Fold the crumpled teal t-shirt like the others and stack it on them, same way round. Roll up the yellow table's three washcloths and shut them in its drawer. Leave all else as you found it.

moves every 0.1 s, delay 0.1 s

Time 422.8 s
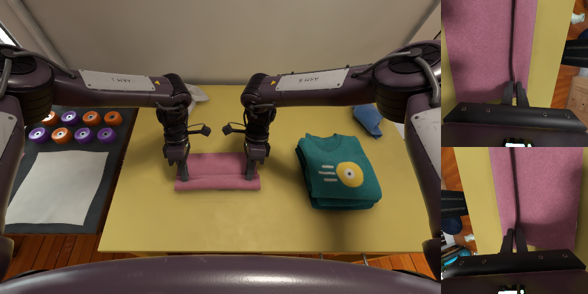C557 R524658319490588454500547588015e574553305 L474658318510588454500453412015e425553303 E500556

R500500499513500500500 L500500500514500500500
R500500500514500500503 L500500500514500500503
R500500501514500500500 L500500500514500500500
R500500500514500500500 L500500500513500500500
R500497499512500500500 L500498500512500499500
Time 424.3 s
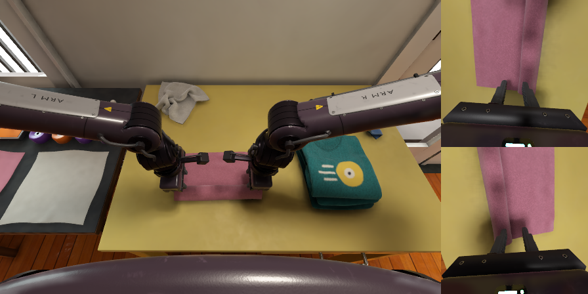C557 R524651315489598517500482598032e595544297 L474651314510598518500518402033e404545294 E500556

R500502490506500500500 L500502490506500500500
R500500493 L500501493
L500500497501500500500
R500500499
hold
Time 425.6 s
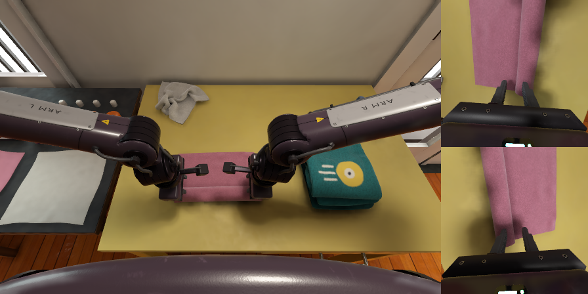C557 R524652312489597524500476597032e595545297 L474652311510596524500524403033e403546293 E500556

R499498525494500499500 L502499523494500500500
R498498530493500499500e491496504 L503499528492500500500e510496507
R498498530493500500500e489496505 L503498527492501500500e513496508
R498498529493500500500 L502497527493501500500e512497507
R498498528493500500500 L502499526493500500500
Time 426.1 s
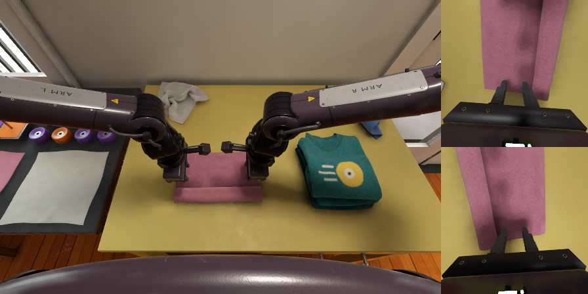C557 R523652324490599514500486599032e591544298 L475652322510599514500514401033e407545295 E500556

R499503528492500500500 L501504527492500500500
R500510529491500500500 L500510528491500500500
R500514529491500500500 L500513529491500500500
R500513527492500500500 L500513526492500500500
R500510516 L500510515
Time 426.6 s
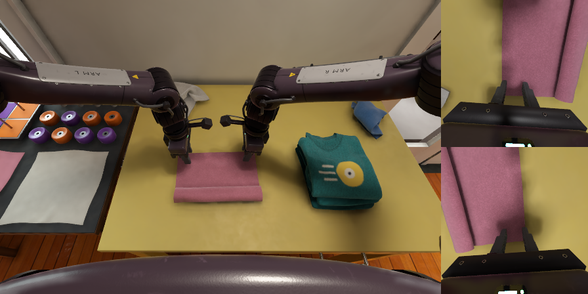C557 R522655340490599497500503600032e581548303 L475655338510599497499497400033e417548301 E500556

R500507503 L500508504499500500500
R500506497 L500506498
R501507498500500500500 L500506497
L500504499
L500502500
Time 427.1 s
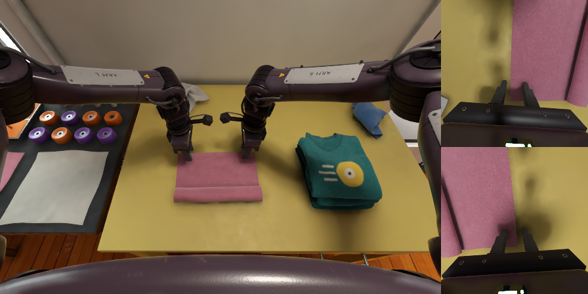C557 R523661345490599493500507600032e576552305 L475661342510599493499493400033e422552303 E500556

hold
L500499499
hold
R500500498 L500500499
R500502498 L500501499
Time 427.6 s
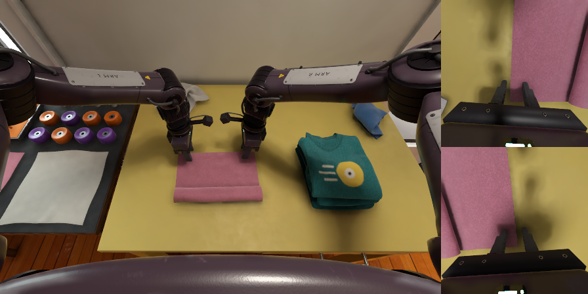C557 R522661345490599493500507600032e576552305 L475661342510599493499493400033e422552303 E500556

R500502498500500501500 L500502498500499500500
R500502498500500501496 L500502498500499500495
L500502497
R500502497500500500491 L500502497500500500491
R500502496 L500502496
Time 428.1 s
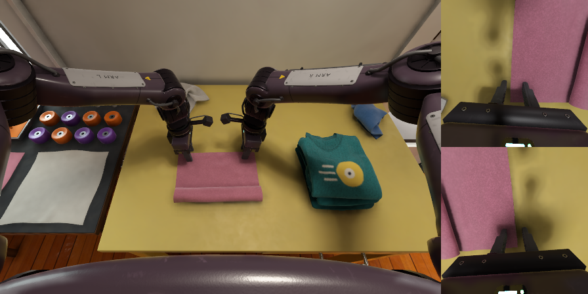C557 R522661345489599493500507600032e576553305 L475661342510599493500493400033e422552303 E500556

R500501496500500500491 L500502495500500500488
R500502497 L500502496500500500492
R500502497500500500493 L500502497500500500491
L499502497500500500496
R501502497500500500496 L499502498500500500497
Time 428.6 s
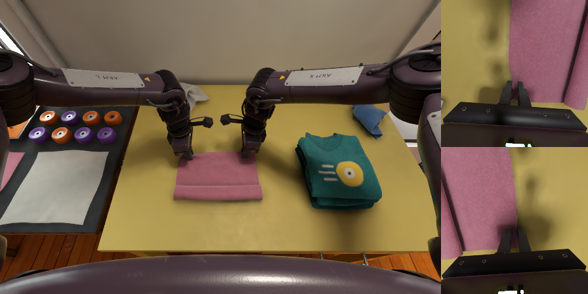C557 R522661344489599493500507600013e577553305 L475661341510599493500493400011e421552303 E500556

R501502496 L499502497
R501502496500500500497 L499502496
R500502496 L499501496
R500502496 L499501496500500500494
R501502495 L499502497
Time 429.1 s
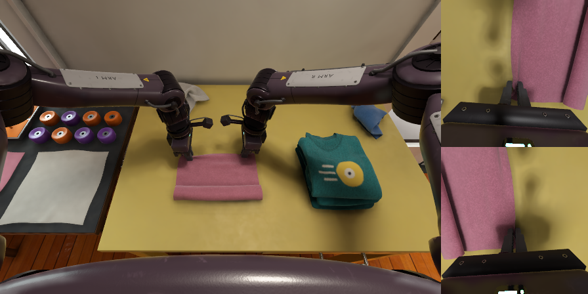C557 R522661343489599493500507600004e578552304 L475661340510599493500493400006e420552302 E500556

R501502496 L499502497
L499501497
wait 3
L500502497
hold
hold
R501500496 L499500497
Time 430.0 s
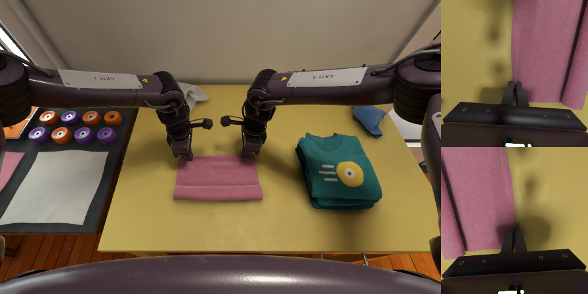C557 R522661342489599493500507600004e578552304 L475661339511599493500493400006e420552302 E500556

R501499496 L499498496
R501497497500501499500 L499497497
R501495496 L499494497
R501487493502500500500 L499486493502500500500
R501478488504500500500 L500479488504500500500
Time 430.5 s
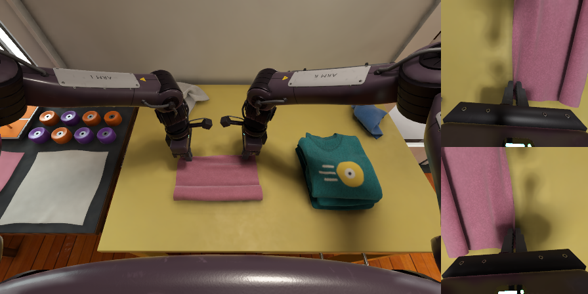C557 R523659340490599493501507600004e579552304 L475659338511599493500493400006e419551301 E500556

R500476484506500500500 L500477484505499500500
R500478482506500500500 L500478483506500500500
R500479482506500500500 L500479483507500500500
R500481482507500500500e512487493 L500480482507500500500e488488492
R500484478508500500500 L500484479507500500500e489489492
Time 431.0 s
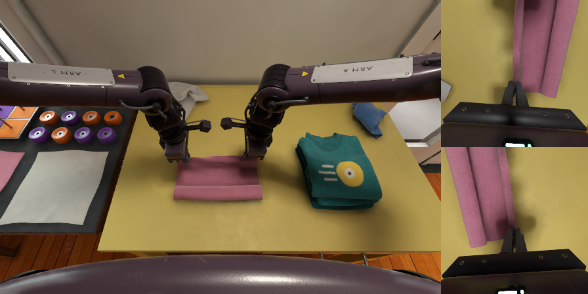C557 R523647332489599505501495600004e589545300 L475647330511599505500505400005e409545297 E500556

R500487473508500500500 L499487474508500500500
R500488471509500500500 L499489471509500500500
R500489471509500499500 L500489472510500501500
R501496472510500499500 L500495473510500501500
R501502473511500500500 L500502474510500500500
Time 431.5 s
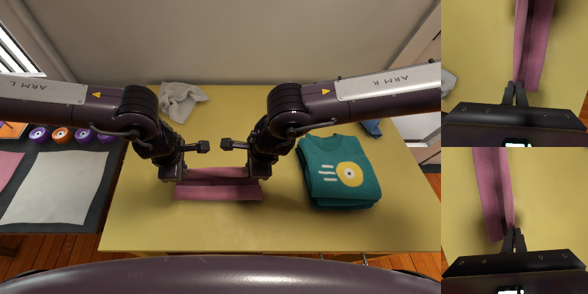C557 R523641316490596524501476597004e596540296 L475641315510597524500524403005e402541292 E500556

R500504473511500500500e495503504 L500505475511500500500e502504502
R500505473510500500500e488503507 L500505475511500500500
R500508477510500500500 L500507477511500500500
R501511480510500499500 L500510481510500500500
R501511481510500499500 L500511483510500500500
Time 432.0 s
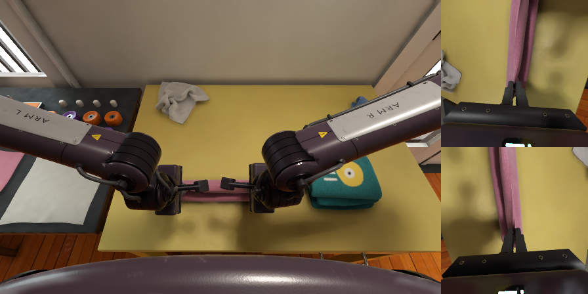C556 R523644305490590541501458591004e591543299 L475644303511590542500542409005e404544294 E500556

R500510482510500500500 L500511483510500501500
R500510485509500500500 L500510485508500501500
R500510488507500500500 L501510489507500500500
R500510490506500499500 L500510491506500500500
R500509491505500499500e466517505 L500509491505500500500
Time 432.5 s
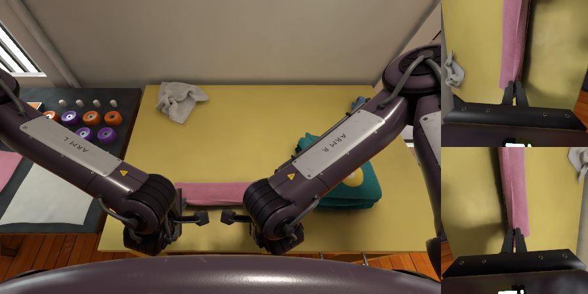C557 R523650297489583555501445583004e575554305 L475650296511583555500555417005e414555300 E500556

R500505494503500500500e477507503 L500505494
R500501497e493502501 Le504507500
Re499501500 L501499499501500501500e504499501
Le502499502
hold
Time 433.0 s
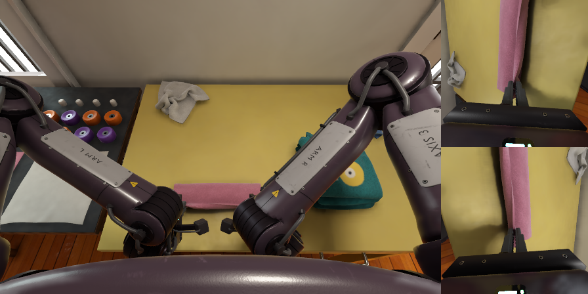C557 R523652295490581558500442581004e566558307 L475652295511581558500559419005e417563301 E500556

L500499498500499500500
hold
hold
R500499498
hold
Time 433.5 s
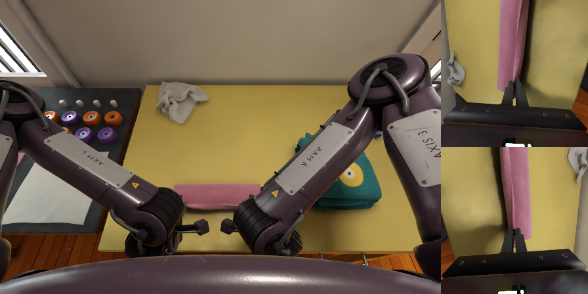C557 R523652295490581558500442581004e566558307 L475652295510581558500558419005e417564301 E500556

L501499498
L501499497
hold
hold
L501499499
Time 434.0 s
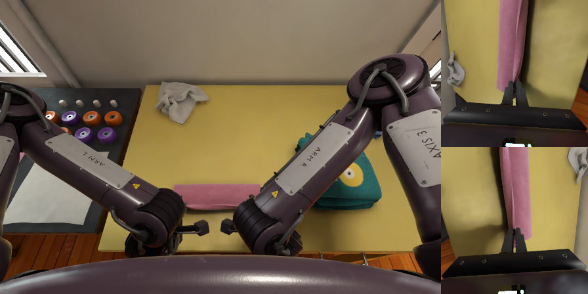C557 R523652295490581558500442581004e566559307 L475652294510581558500558419005e417565300 E500556

hold
R501493500498500500500 L501492501497500500500e497477502
R501482504492501499500 L501481504492500500500e486457498
R500473506488500500500 L502473505488500500500e476453490
R499470505486499501500 L502470505486501500500e471458485
R499468504487499500500 L502468505487501500500
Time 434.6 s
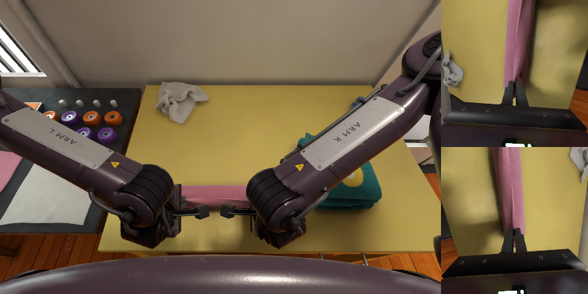C557 R523644297490587547500452588004e578547304 L475644297510588547500547412005e412551299 E500556

R499466503488500500500 L501467504488500500500
R499466503489500500500 L499467503489500500500
R500466503489500500500 L500466504490500500500
R500466503489500500500 L500466504489500500500
R500466503490500500500 L501466504489500500500
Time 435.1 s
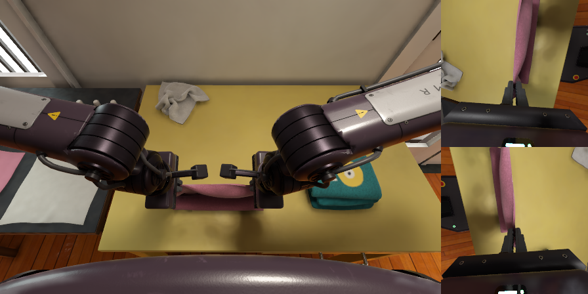C557 R523626300490596527500473596004e595532294 L475626300511596527500527404005e400536290 E500556

R500467502490500500500e511485486 L500467503490500500500e495482488
R500469501491500500500e508486488 L500469501491500500500e499476488
R500471500492500500500e505488490 L500471500492500500500e501477489
R500471500492500500500e502482489 L501471500492500500500e501481491
R500471501493500500500e500479488 L500470500492500500500e503480490
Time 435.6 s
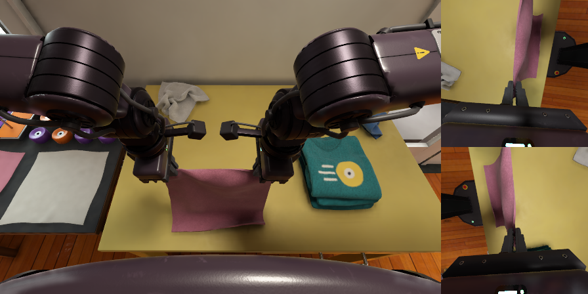C557 R522608301489599510500490600004e601524287 L475608301511599510500510400005e397525282 E500556

R500471500493500500500e499482490 L500470500493500500500e504480489
R500477499494500500500e498487492 L500477499495500500500e505483492
R501489500 L500490499497500501500
hold
hold
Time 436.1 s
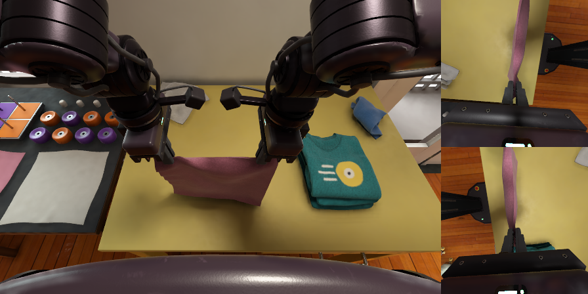C556 R523598302489599501500499600004e601516282 L475598302510599500500500400005e399516278 E500556

R500500499
hold
hold
L499500499
L499500499
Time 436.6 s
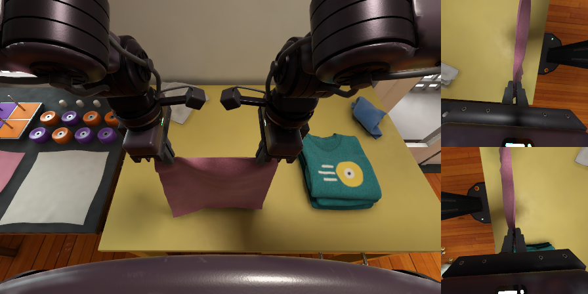C557 R523598301489599501500499600004e601516282 L475598301510599500500500400005e399516277 E500556

hold
hold
hold
hold
hold
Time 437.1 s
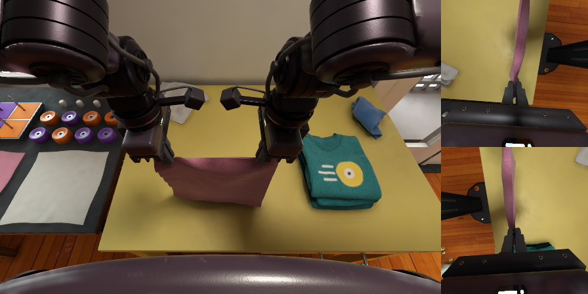C557 R523598301489599501500499600004e601516282 L475598301510599500500500400005e398516277 E500556

hold
hold
hold
hold
hold
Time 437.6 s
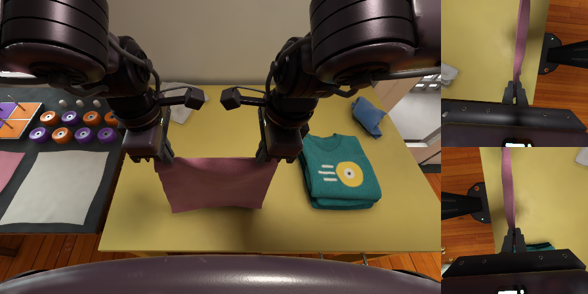C557 R523598301489599501500499600004e601516282 L475598301510599500500500400005e398516277 E500556

hold
hold
hold
hold
hold
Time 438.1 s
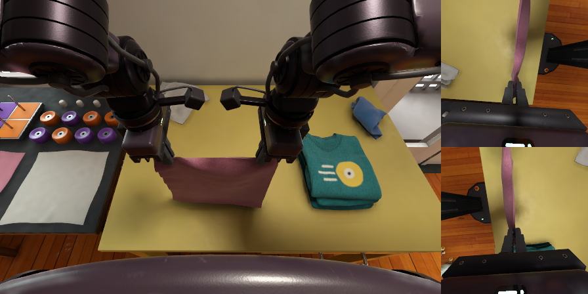C557 R523598301489599501500499600004e601516282 L475598301510599500500500400005e398516277 E500556

hold
hold
hold
hold
hold
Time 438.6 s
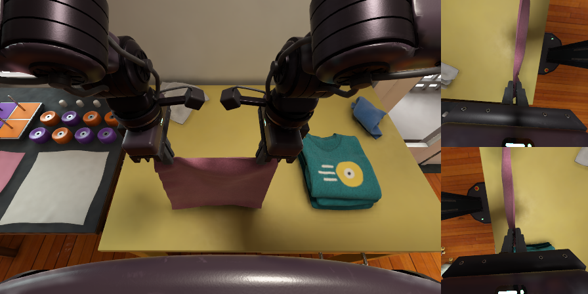C557 R523598301489599501500499600004e601516282 L475598301510599500500500400005e398516277 E500556

hold
hold
hold
hold
hold
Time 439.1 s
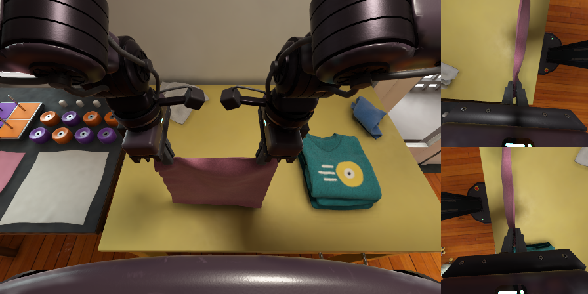C557 R523598301489599501500499600004e601516282 L475598301510599500500500400005e398516277 E500556

hold
hold
hold
hold
hold
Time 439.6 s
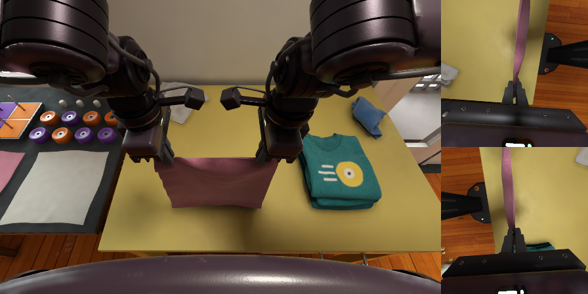C557 R523598301489599501500499600004e601516282 L475598301510599500500500400005e398516277 E500556

hold
hold
hold
hold
hold
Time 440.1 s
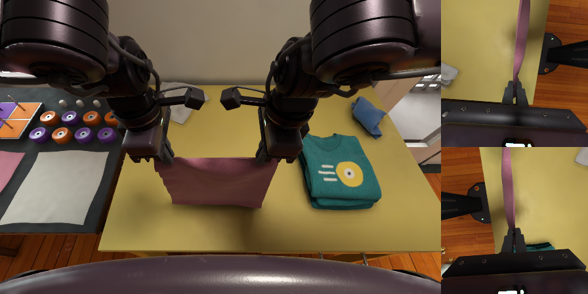C557 R523598301489599501500499600004e601516282 L475598301510599500500500400005e398516277 E500556

hold
hold
hold
hold
R500499508499501500500 L500499508499500500500
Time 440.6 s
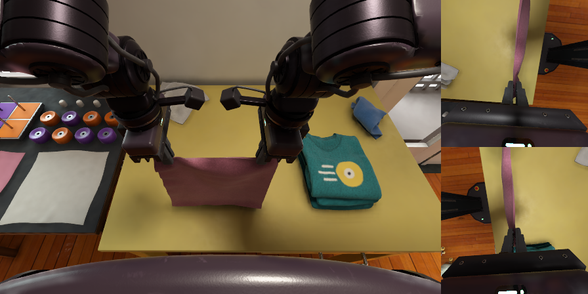C557 R523598301489599501500499600004e601516282 L475598301510599500500500400005e398516277 E500556

R500499517497501499500 L500498517498500500500
R500499520497500499500e489494504 L500499521498500500500
R500500520497500500500e489490501 L500501521498500500500
R500508521498500500500e488496506 L500508520497500500500
R500517522498500500500e488505513 L500517521497500500500
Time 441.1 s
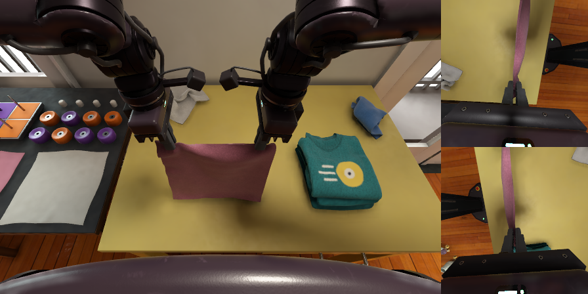C557 R522599313490599495501505600004e596514284 L475599313510599495500495400005e403517282 E500556

R501522523497500500500e487510515 L500521523497500500500
R500523524497500500500e487512516 L500522524497499500500
R500524524497500500500e487517518 L500525524498499500500
R500527524498500500500 L500527524499500500500
R500528524498500500500 L500528524498500500500
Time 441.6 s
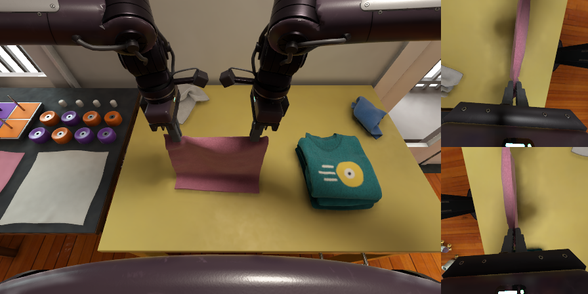C557 R522611325490599489501511599004e590519291 L475611325510599490500490401005e408521288 E500556

R501528524 L500528525498500500500
R500528525499500500500 L500528525499500500500e521513516
R500528525498500500500 L500528524499500500500
R500528525 L500528524499500500500
R500528524499500500500 L500528525499500500500
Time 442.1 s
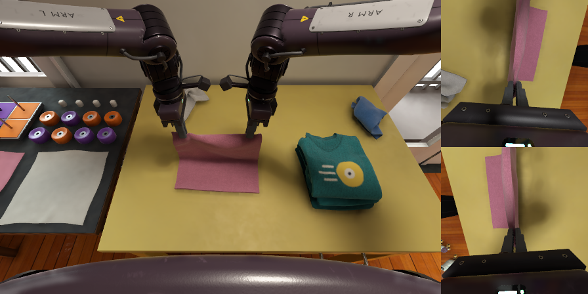C557 R522629341490598485500515599004e578531300 L475629340510598486500486401005e420530299 E500556

R500528524499500500500 L501527525499500500500
R500527525 L501527525499500500500
R501527525499500500500 L500527525499500500500
R501527525 L500527524
R500525522e468534505 L500525522e530533507
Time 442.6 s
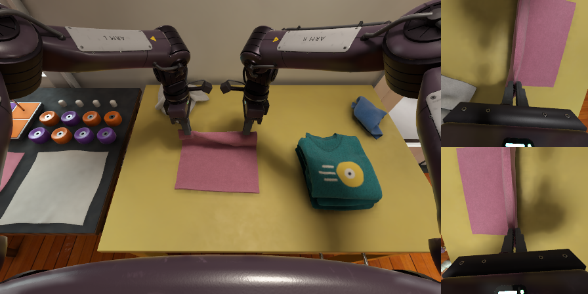C557 R523645355490598482500518598004e563543306 L475645355510598483500483402005e435543305 E500556

R500523519e468536503 L500523520e531536505
R501523518500501500500e461536499 L499522518500499500500
R500521518 L499521518
R499517516503500500500 L500518516503500500500
R500513512505499500500 L501513512505501500500
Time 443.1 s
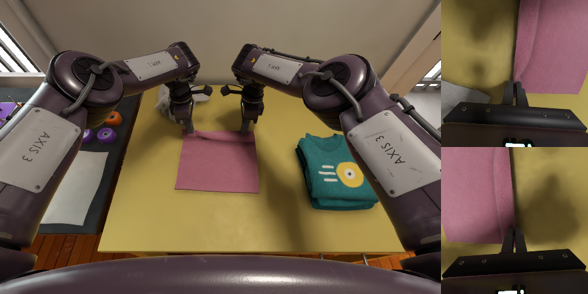C557 R522657365490598482500518598004e548559305 L475657365511598483500482402005e450558306 E500556

R502507505 L500506505
L500501499
R501499497501501500500
hold
hold
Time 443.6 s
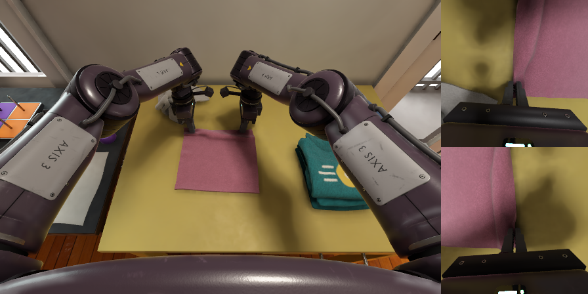C557 R522660369490598486500514599004e545564304 L475660368511598486500486401005e454563305 E500556

hold
hold
R502498495
R502497494 L498498495
hold
hold
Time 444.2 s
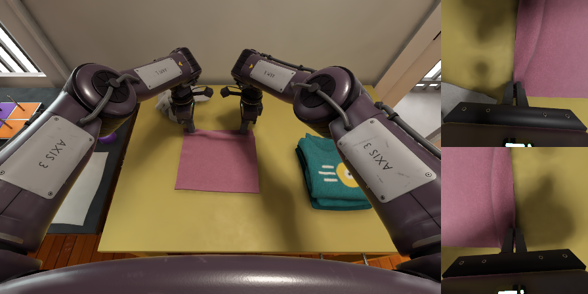C557 R522659368490598486501514599004e546563305 L475659368511598486500486401005e453562305 E500556

L500499497
R504498498503500500500 L502497501503499500500
R506495501506500500500 L504494505506499500500
R507493502507500500500 L504492507507500500500
R505493502507499500500 L504493507507500500500
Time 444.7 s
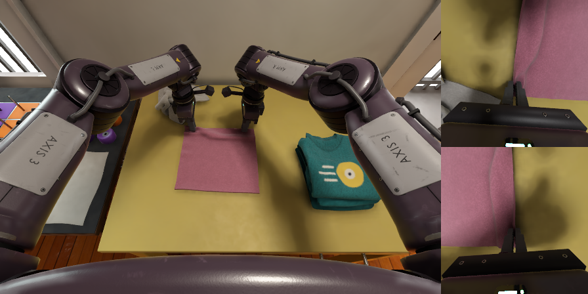C557 R524658369490599493500507600004e554559306 L476658371511599493500493400005e450560306 E500556

R504497503507500500500 L503498506507500500500
R503502503506500500500 L502502506506500500500
R502504503505500500500 L501504507506500500500
R503504503505500500500e506509498 L501504507506500500500
R501504500e502509498 L500504502
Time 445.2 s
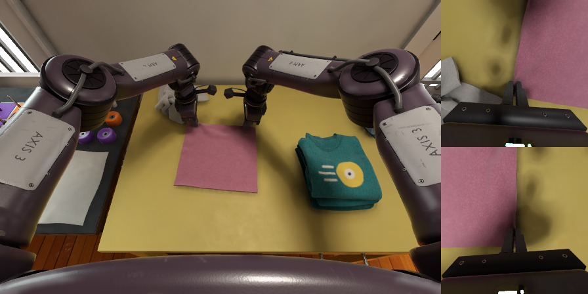C557 R525659372490599503500497600004e561557306 L478659376511599504500504400005e447559306 E500556

R501504498501500500500 L500504499
hold
hold
L499499497
hold
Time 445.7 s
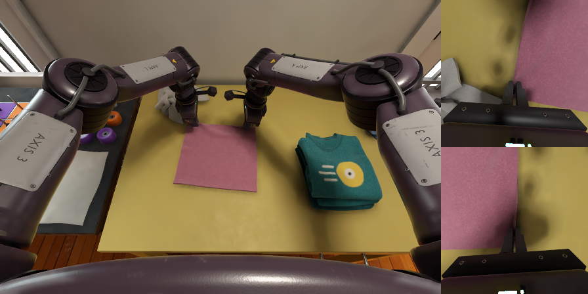C557 R525660372490599505500495600004e563558306 L478660377511599505500505400005e447560306 E500556

hold
hold
R500500499
R500500500 L500499498
hold
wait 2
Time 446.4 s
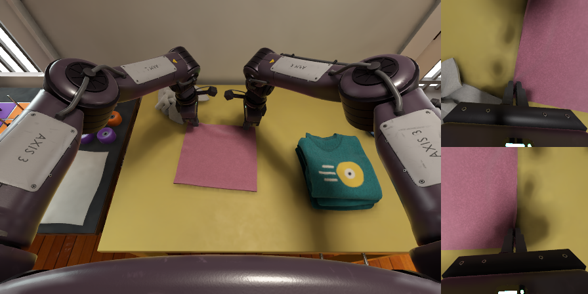C557 R525660373490599505500495600004e562559306 L478660377511599505500505400005e447560306 E500556

hold
R500499499500500500505 L499498499500500500504
R500499500501500500511 L499498500500500500510
R500499500 L499499500
R501498500500500500518 L499498500501500501514
R501498500 L499498500
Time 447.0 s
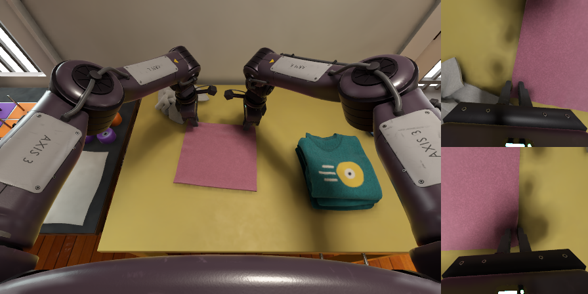C557 R525660374490599505500494600021e561559306 L478660378511599505500505400021e449561306 E500556

R500497500500500500506 L499497500500500500506
R499493498 L499493497
R500488497500500500506 L499488495499499500506
R501486496499501500500 L499486494
R501487494498501500504 L500487492499500500504
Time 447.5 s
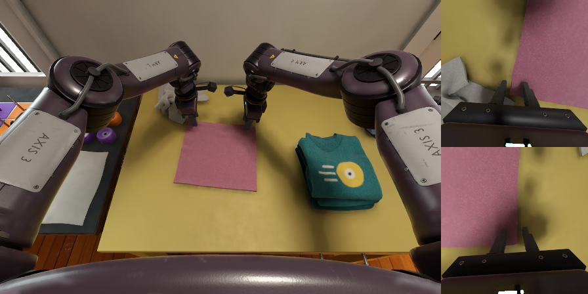C557 R525657374490599505500495600034e561557306 L478656378510599505501505400034e449560306 E500556

R500492487498500500500 L498492485498500500500
R501497480498500500504 L499497478497500500504
R500499476498500500500 L499499475
R500499478498500500500 L500499477498500500500
R500499486 L500499485
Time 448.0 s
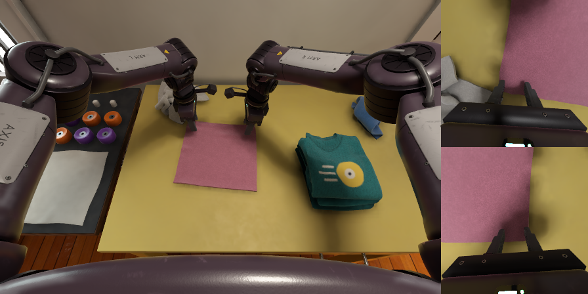C557 R525654366490599501500499600042e568554306 L478654369510599502501501400042e440554306 E500556

hold
hold
hold
hold
hold
R499506504 L499506504
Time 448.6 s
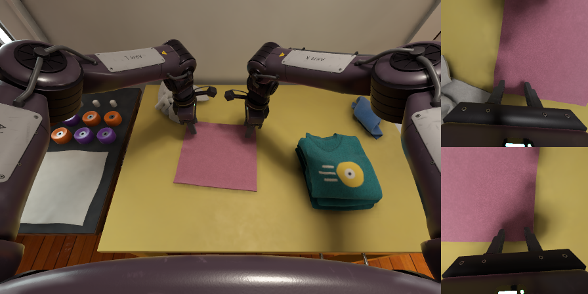C557 R525654364490599500500500600042e570553305 L478654367510599500501500400042e437554306 E500556

R498513509499499500500 L498514509500501500500
R498515506 L499516506
R500511502 L499512502
R501506498 L500505498
hold
